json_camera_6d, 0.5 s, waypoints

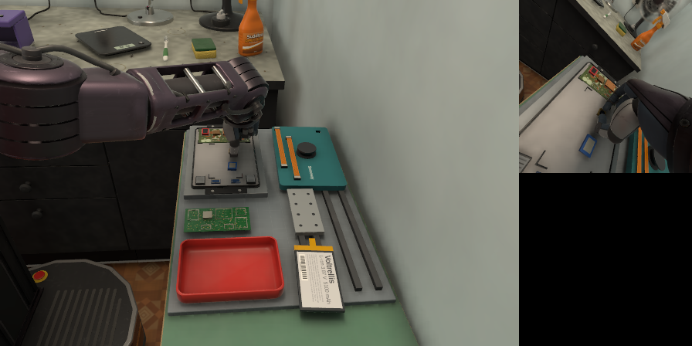R -48 -42 721, -3 80 60, -3 -60 80, 3, tips 15 27 91, 15 48 92, 5 37 53, -8 36 47, -18 35 43. Base. Camera 1317, 5 -79 -61
{"arm": {"position": [-0.048, -0.042, 0.721], "rotation": [-0.999, -0.007, -0.043, -0.030, -0.603, 0.797], "gripper": 0.003, "thumb": [0.015, 0.027, 0.091], "index": [0.015, 0.048, 0.092], "middle": [0.005, 0.037, 0.053], "ring": [-0.008, 0.036, 0.047], "little": [-0.018, 0.035, 0.043]}, "base": [0.000, 0.000, 0.000]}

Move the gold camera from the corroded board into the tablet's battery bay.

{"arm": {"position": [-0.048, -0.041, 0.722], "rotation": [-0.999, -0.006, -0.043, -0.031, -0.603, 0.797], "gripper": 0.012, "thumb": [0.014, 0.022, 0.091], "index": [0.015, 0.057, 0.092], "middle": [0.005, 0.037, 0.059], "ring": [-0.008, 0.035, 0.051], "little": [-0.019, 0.034, 0.046]}, "base": [0.000, 0.000, 0.000]}
